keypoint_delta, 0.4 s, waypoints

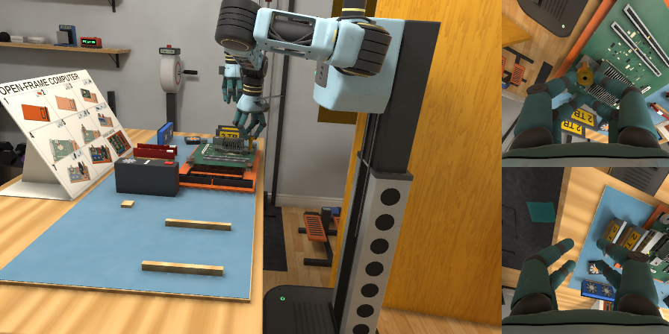R -61 228 1355, 0 100 -1, 31 -1 -95, 30, tips 19 -23 131, 19 23 131, -19 23 131, -19 -23 131. L 8 298 1108, -5 100 7, -84 0 -54, 16, tips 18 16 130, 19 -16 131, -19 -5 127, -19 4 127. Base. Camera 396, 2 35 94, 100 -6 0

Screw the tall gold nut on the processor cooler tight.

R500500500t500500500i500500499m500500500r500500500 L507499501523500526504500480t500469481i500546465m500533473r500468473 B500500500
